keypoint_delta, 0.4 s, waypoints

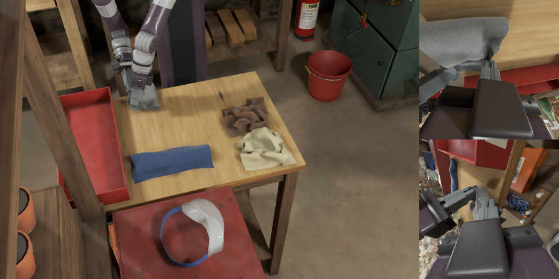R -323 1049 1226, 20 56 -81, -49 77 41, 3. L -296 1038 1146, -28 93 -25, 6 -24 -97, 3. Base. Camera 1874, -2 74 68, 100 3 0

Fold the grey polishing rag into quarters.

R500500506500507504504499501 L495502506501493480499500498 B500500500
